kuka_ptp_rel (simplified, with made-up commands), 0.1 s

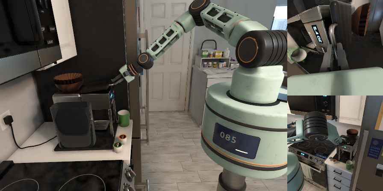R joints 125 66 51 107 -26 -13 -129, 197 -656 328, 60 -59 -54, 38 -38 84, 9. Torso joints 492. Camera 736 115 626, -67 -64 -38, -69 72 -2

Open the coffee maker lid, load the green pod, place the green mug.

PTP_REL {A1 -1.25, A2 -2.19, A3 -0.43, A4 -0.74, A5 1.18, A6 1.86, A7 1.19}
GRIP(0.1)
